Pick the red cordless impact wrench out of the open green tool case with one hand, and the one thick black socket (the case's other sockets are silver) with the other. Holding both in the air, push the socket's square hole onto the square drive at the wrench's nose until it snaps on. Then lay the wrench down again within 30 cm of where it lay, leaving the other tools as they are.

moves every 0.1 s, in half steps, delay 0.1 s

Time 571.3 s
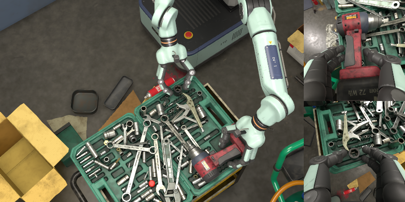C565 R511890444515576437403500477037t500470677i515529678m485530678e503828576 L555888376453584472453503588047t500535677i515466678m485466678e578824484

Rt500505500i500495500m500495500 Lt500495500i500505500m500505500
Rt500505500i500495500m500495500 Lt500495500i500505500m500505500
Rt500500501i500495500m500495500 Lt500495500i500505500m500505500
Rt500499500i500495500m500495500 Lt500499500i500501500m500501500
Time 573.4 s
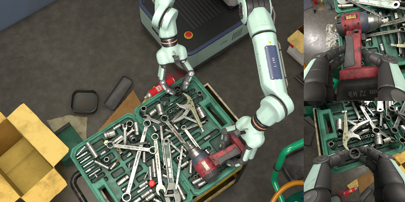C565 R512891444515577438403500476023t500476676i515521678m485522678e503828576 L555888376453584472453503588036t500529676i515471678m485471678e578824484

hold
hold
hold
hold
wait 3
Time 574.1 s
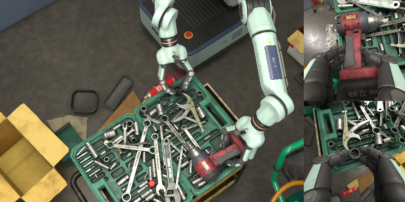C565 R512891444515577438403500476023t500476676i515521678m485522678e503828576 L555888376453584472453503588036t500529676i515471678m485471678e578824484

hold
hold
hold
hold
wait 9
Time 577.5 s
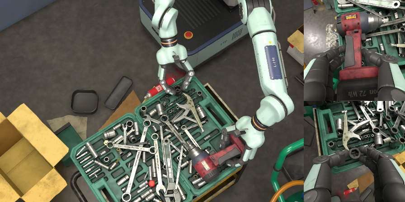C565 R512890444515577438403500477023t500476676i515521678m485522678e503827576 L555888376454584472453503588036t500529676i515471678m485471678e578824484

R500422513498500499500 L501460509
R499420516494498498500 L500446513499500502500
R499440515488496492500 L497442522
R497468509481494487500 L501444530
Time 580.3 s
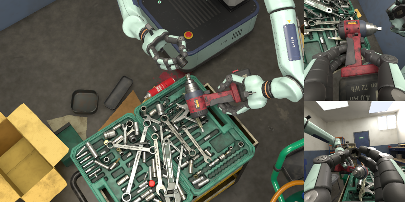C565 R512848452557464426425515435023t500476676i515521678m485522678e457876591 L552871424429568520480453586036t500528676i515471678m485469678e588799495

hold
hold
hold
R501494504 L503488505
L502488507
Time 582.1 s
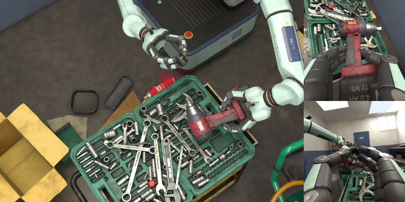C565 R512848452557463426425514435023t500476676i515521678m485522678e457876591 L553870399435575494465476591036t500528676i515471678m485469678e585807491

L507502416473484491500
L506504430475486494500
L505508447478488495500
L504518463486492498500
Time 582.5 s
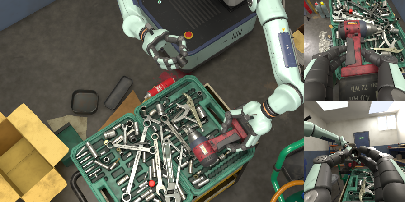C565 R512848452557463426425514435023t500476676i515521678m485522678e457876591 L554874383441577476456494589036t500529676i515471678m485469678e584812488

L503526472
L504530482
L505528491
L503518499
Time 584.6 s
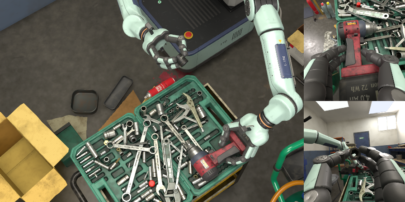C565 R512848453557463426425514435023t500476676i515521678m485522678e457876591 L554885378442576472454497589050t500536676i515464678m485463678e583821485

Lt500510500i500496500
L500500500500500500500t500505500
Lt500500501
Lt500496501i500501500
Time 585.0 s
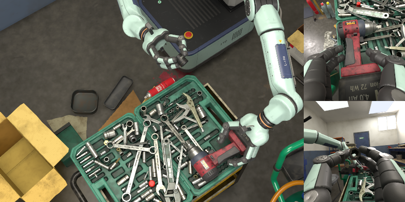C565 R512848453557463426425514435023t500476676i515521678m485522678e457876591 L554885378442576472454497589063t500545676i515460678m485460678e583822485

L500498500
Rt500530487i500471487 L498498499502500494500t500497500
L498502499503498484500t500498500
L496504499504498482500t500498500
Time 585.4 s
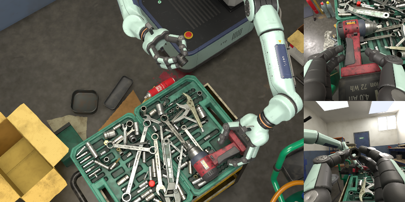C565 R512848453557463426425514435023t500476676i515521678m485522678e457876591 L554885378444578472453498589059t500542677i515460678m485460678e581822485

L496504499503498484500t500499500
L498504499504498489500
hold
hold
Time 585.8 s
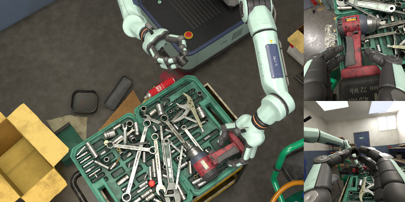C565 R512848453557463426425514435023t500476676i515521678m485522678e457876591 L554887378453584474452500588058t500540677i515460678m485460678e578823484

hold
Lt500501500
hold
L501498498
hold
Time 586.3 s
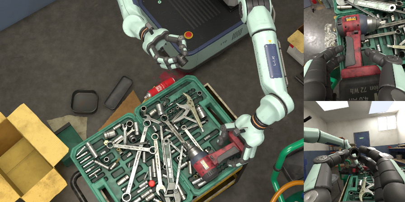C565 R512848453557463426425514435023t500476676i515521678m485522678e457876591 L554886377453584474452500588059t500541677i515460678m485460678e578824484

hold
L500500500
hold
hold
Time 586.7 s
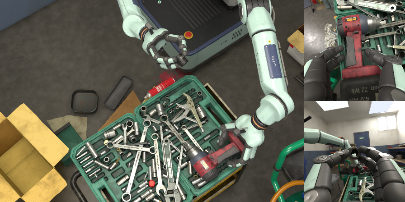C565 R512848453557463426425514435023t500476676i515521678m485522678e457876591 L554887377453584474452500588059t500541677i515460678m485460678e578824484

hold
L499502502500498500500t500499500i500501500
L497508501501496498500t500496500i500505500m500504501
L495508503t500495500
L497506501501498498500t500495500i500506500m500505500
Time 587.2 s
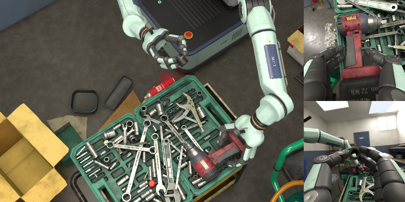C565 R512848453557463426425514435023t500476676i515521678m485522678e457876591 L554888377454585473451501587054t500539677i515463678m485462678e577822484

L499504502502498501500t500495500i500506500m500506500
Lt500495500i500506500m500506500
Lt500494500i500506500m500506500
L500498500t500495500i500501500m500506500
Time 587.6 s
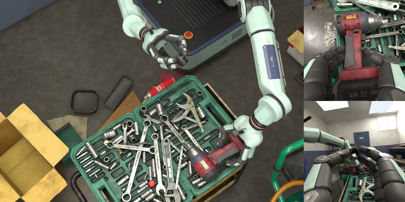C565 R512848453557463426425514435023t500476676i515521678m485522678e457876591 L553889378454585474450500587041t500532677i515469679m485469678e577823484

Lt500499499i500502499m500501499
Lt500487496i500511497m500510497
Lt500474490i500521493m500520493
Lt500465485i500528490m500527490
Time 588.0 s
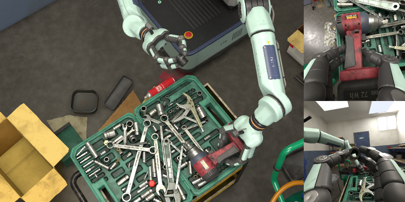C565 R512848453557463426425514435023t500476676i515521678m485522678e457876591 L553889377454585474450500587036t500529676i515471678m485471678e577823484

hold
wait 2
L501474504m500527491
R500498500499500502500 L501452511
R501496503 L499432527
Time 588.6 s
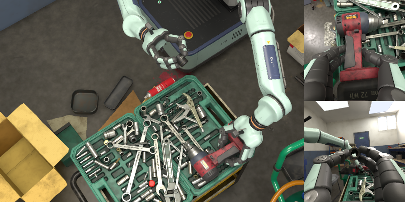C565 R512849452557464426425514435023t500476676i515521678m485522678e457876591 L554887378454585474450499586036t500530676i515471678m485471678e577820485

L497424547503502503500
R500494506499500502500 L499432561511508510500
L502456564520514515500
R502498501499500502500 L505472575525516519500
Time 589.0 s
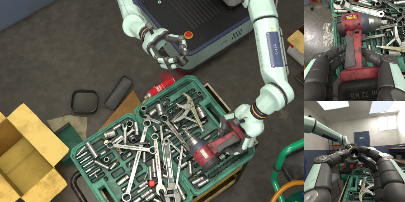C565 R512848452557464426425513435023t500476676i515521678m485522678e456875591 L553877389449584482454491589036t500530676i515471678m485471678e579807490

L498476588527516521500
R501496504499500502500 L498474594527516521500
R499496504499500502500 L498474594527516520500
L498478590525516519500
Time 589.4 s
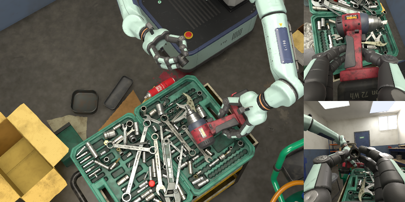C565 R512848452558465427425512435023t500476676i515521678m485522677e456874591 L553874405439579500465473590036t500529676i515471678m485471678e584802493

R501496503497498501500 L498478583523514518500
L498480571522512516500
R499496502499500502500 L498482556519510513500
R499498502 L499486534512506508500
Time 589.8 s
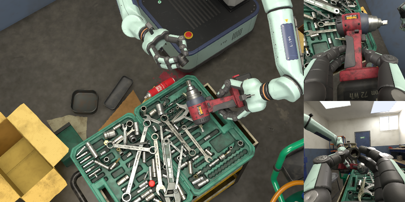C565 R512848452559465427425511434023t500476676i515521678m485522677e457874591 L552872423431570518478455587036t500529676i515471678m485470678e587799495

hold
hold
hold
hold
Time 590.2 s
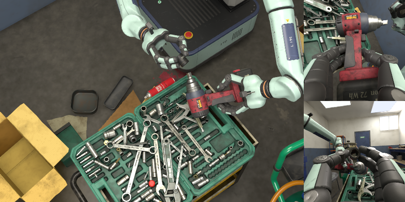C565 R512848452559465427425511434023t500476676i515521678m485522677e456874591 L551872424430569520479453586036t500529676i515471678m485470678e587799495

hold
L501488504
hold
hold
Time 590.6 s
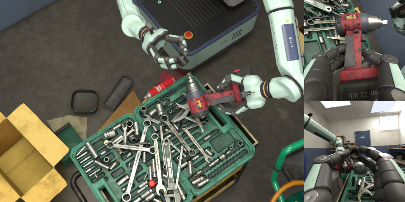C565 R512848452559465427425511434023t500476676i515521678m485522677e456874591 L551872425430569520479453586036t500529676i515471678m485470678e587799495

hold
R501520504496498499500
R503542505494496500500
R504546499e520510492
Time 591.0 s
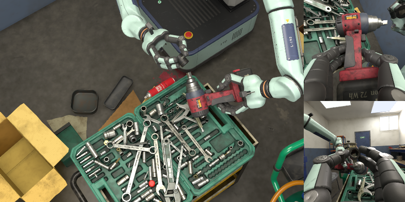C565 R513852453560464429426509433023t500476676i515521678m485522677e459876591 L551872425430569520479453586036t500529676i515471678m485470678e587799495

R504530493e519496487
R504512493498500499500e516492489
hold
Rt500531486m500474490 L503490503501500503500
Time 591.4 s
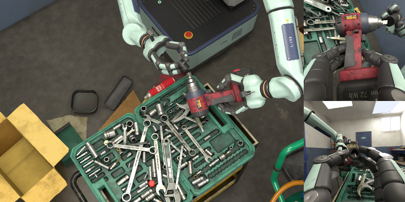C565 R513857451560463429426509433023t500476676i515521678m485522677e462875589 L551872425430569520479453586036t500529676i515471678m485470678e587799495

R499496504
hold
hold
hold
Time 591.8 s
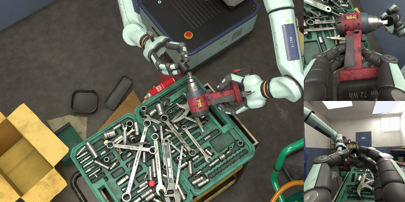C565 R513857451560463429426509433023t500476676i515521678m485522678e461875589 L551872425430568521480453586036t500529676i515471678m485470678e587799495

hold
hold
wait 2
Re495482496
hold
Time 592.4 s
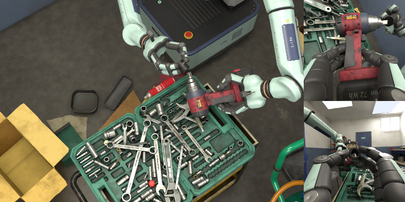C565 R513857451560463429426509433023t500476676i515521678m485522678e461874589 L551872425430568521479453586036t500529676i515471678m485470678e587799495

Re493474496
hold
Re495476496
Re497478495
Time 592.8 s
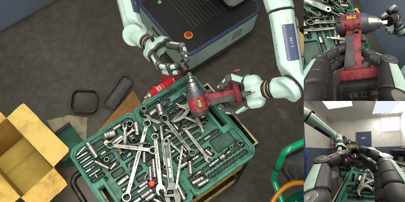C565 R513857451560463429426509433023t500476676i515521678m485522678e460870588 L551872425430568521479453586036t500529676i515471678m485470678e587799495

Re497474495 L501488503
Re498474493
Re500476494
Re503476492
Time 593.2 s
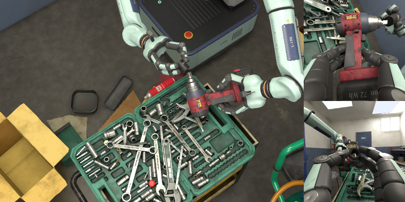C565 R513857451560463429426509433023t500476676i515521678m485522678e459864587 L551872425430568521479453586036t500529676i515471678m485470678e587799495

Re502476494
R499496502e502476494
Re504476493
Re506474494
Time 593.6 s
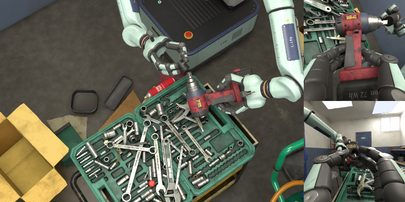C565 R513857451560463429426509433023t500476676i515521678m485522678e460859586 L551872425430568521479453586036t500529676i515471678m485470678e587799495

Re506476494
Re509474492
Re511472493
Re510474495
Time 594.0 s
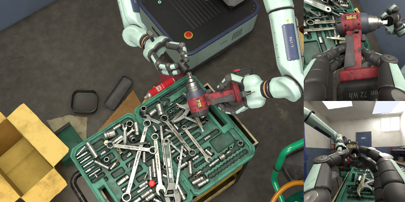C565 R513857451560463429427509433023t500476676i515521678m485522678e462854584 L551872425430568521479453586036t500529676i515471678m485470678e587799495

Re514478490
Re513480492
Re516478490
R502498501501502498500
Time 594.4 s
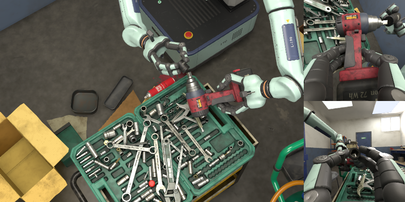C565 R513857451560463429427509433023t500476676i515521678m485522678e465849583 L551872425430568521479453586036t500529676i515471678m485470678e587799495

R505498497501502496500e513490494 Le503502499
R506500496
R504498495
R505500497
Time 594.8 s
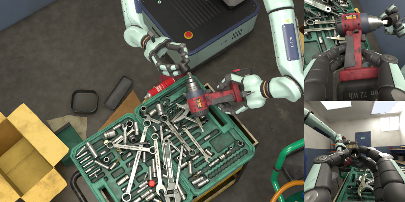C565 R514857450559462429426510433023t500476676i515521678m485522678e467848581 L551872425430568521480453586036t500529676i515471678m485470678e588799495

R506496500
R508496503
R506494502500502500500
R507494504503508505500
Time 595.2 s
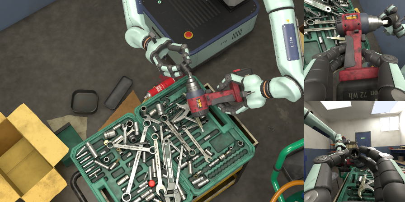C565 R515857450559462428426510434023t500476676i515521678m485522678e468848581 L551872425430568521480453586036t500529676i515471678m485470678e588799495

R509492505505516510500
R511492506504522512500
R511492506506524515500
R511492506506524515500
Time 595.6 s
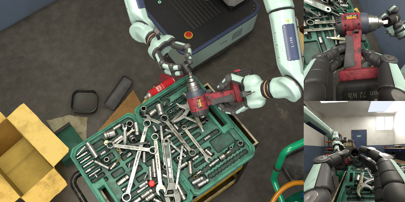C565 R517857450550470419416506446023t500476676i515521678m485522678e461841585 L551872425430568521480453586036t500528676i515470678m485470678e588799495

R511492506506522515500
R511494504506522515500
R511494504506522515500
R510494501504520512500
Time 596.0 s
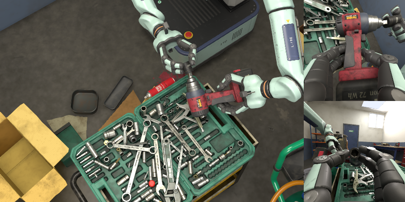C565 R519856450538479410408499461023t500476676i515521678m485522678e458834586 L551872425430568521480453586036t500528676i515470678m485470678e588799495

R506496500505518510500
R503498499504512508500
hold
hold
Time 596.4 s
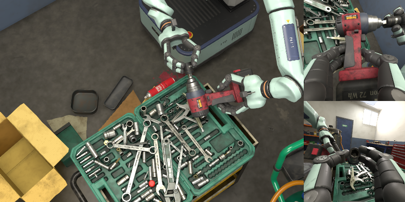C565 R519856450531483407405494469023t500476676i515521677m485522678e460830586 L552872425430568521479453586036t500528676i515470678m485470678e588799495

hold
R501498498 L498488506501506504500
R502500494 L495486509502510507500
R503504491 L492486512502512507500
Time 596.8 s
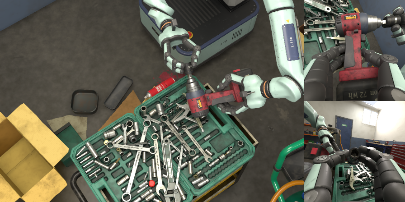C565 R519856449531483407405494469023t500476676i515521677m485522678e461830586 L551872425429567523482452586036t500527676i515469678m485469678e588800494

R504504489 L491484514501514509500
R506504489 L488482517501516511500
R508506488 L484482516503516511500
R506506487 L484482518503518511500
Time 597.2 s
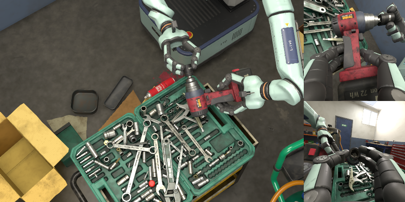C565 R520857447531483407405494470023t500476676i515521677m485522678e462831585 L550871427429565528490451587036t500524675i515465678m485467679e588803493

R508508488 L484482518501518511500
R509510490t500532484i500474489
R509510492500498500500 L485478514501512511500
hold
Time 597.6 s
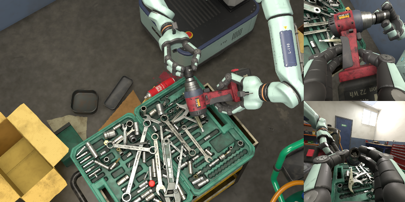C565 R519857446531482406405494470023t500476676i515521677m485522678e463832584 L550871427430564531492450587036t500521675i515461678m485463679e588805492

R510510495
hold
R510508495 L487480513499512510500
R511510493 L491484508497506508500
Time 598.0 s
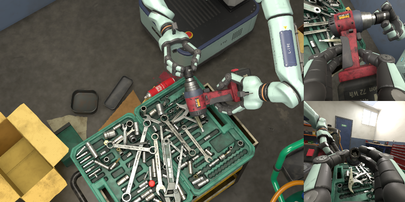C565 R519857446531482407405494470023t500476675i515521678m485522678e463832584 L550871427430564531492450586036t500521675i515461678m485463679e588805492

R511512493 L495486503499500504500
L500486500497494501500
R509504499 L503488497498492499500
R507500504 L504490495499490497500
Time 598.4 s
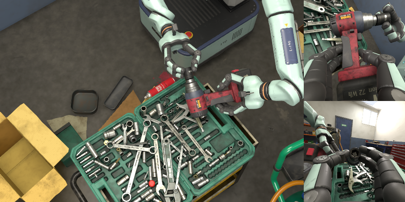C565 R520858445531483407405494469023t500476675i515521678m485522678e464833584 L551871426430566525485452586036t500521675i515463679m485464679e588801494

R503498509 L505492491499488496500
R501496509
L505492497
hold
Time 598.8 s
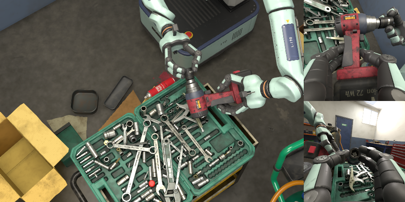C565 R520859446531483407405494469023t500476675i515521678m485522678e464833584 L551872425430568521480452586035t500524675i515466679m485466679e588799495

hold
R500492506 L504490499
hold
Rt500524490i500480493m500480492
R501494504t500508497i500493498m500493498 L502490501500498500500
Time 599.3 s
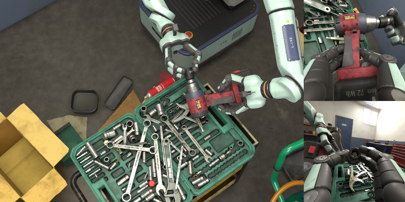C565 R520859446531483407405494469023t500476675i515521678m485522678e464833584 L551871425430568522481452586035t500524675i515466679m485466679e588799495

R501494503t500499500i500499500m500500501 L501490503500500500500
Ri500500499m500501500
R500494506i500500499
R492490531t500500499i500500499m500500499
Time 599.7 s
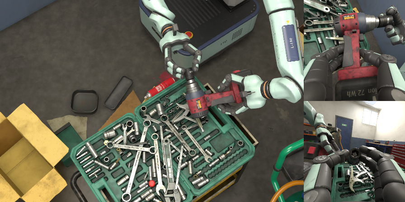C565 R520858446531483407405494469027t500474676i515523678m485526679e463833584 L551872425430568522481453586036t500524675i515466679m485466679e588800495

R482484560t500497500i500503500m500501499 L501490498
R475480582t500493501i500508501m500505499e437456544 L502488482495494496500
R472478592t500489501i500511501m500510499e432456551 L502490461489490494500
R469478593t500487501i500513501m500511500e438456553 L504492444486488491500
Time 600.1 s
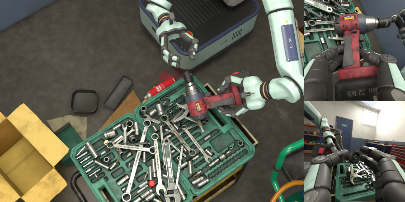C565 R515854464531483407405494469044t500466676i515531678m485533678e452824592 L552872419432572515476458588036t500524675i515466679m485466679e587800494

R472480585t500487500i500513500m500511500e448460550 L503494434484488491500
R477486570t500488500i500512500m500511500e458470543 L505494422479484487500
R482488553t500490500i500511500m500510500e470480532 L505494413475482486500
R490492530e483488520 L505494409475482486500
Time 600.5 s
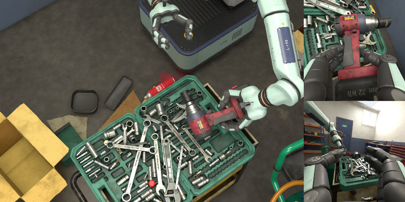C565 R511852476531483407405494469069t500453676i515544678m485544678e443816601 L552874404439579500464473589036t500524675i515466679m485466679e583805491

Rt500498500e494498506 L504494406473482485500
L505498422475482486500
L503500440477484486500
L505510453484490492500
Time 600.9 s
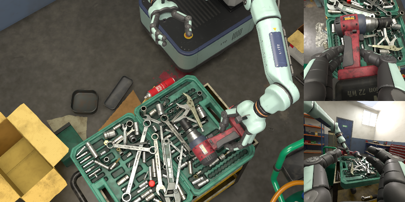C565 R510852477532483407405494469074t500451676i515548678m485547678e442816602 L553877386451585480452493587036t500524675i515466679m485466679e578809489

L504522461492494499500
L507532473
L504528487
L501516498
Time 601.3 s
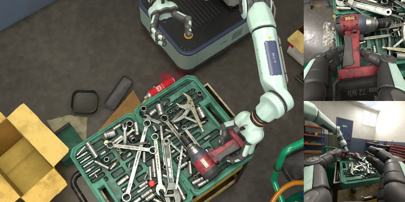C565 R510852477532483407405494469074t500451676i515548678m485547678e442816602 L553886379453585476450497586036t500525675i515467679m485466679e577820485

L501506503
L504498501
hold
hold
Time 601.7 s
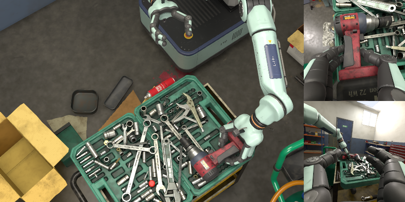C565 R510851477532483407405494469074t500451676i515548678m485547678e442816602 L553888379452584475450497586036t500525675i515467679m485467679e578821485

L501490504
hold
hold
hold
hold
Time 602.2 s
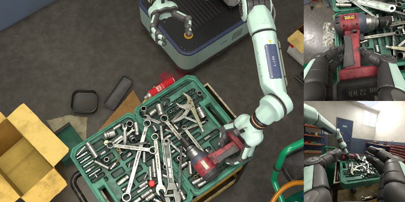C565 R510851477532483407405494469074t500451676i515548678m485547678e442816602 L553888379452584475450497586036t500525675i515467679m485467679e578821485

L499500502500500500500t500478491i500524493m500524493
Lt500492497i500508498m500508498
Lt500501500i500499500m500499500
hold
L499500504i500499500m500499500
